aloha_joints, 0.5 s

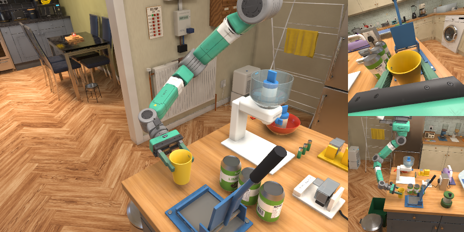R joints -10 49 -110 86 -49 61 -103, -53 409 114, -96 9 -25, 9 100 0, 65. Torso joints 532. Base. Camera -513 765 640, 69 -51 -51, -62 -79 -5
[-0.175, 0.850, -1.926, 1.497, -0.857, 1.073, -1.798, 0.59, 0.532, 0.000, 0.000, 0.000]

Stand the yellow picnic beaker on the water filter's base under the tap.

[-0.220, 0.999, -2.021, 1.619, -0.856, 1.454, -1.899, 0.51, 0.531, 0.000, 0.000, 0.000]
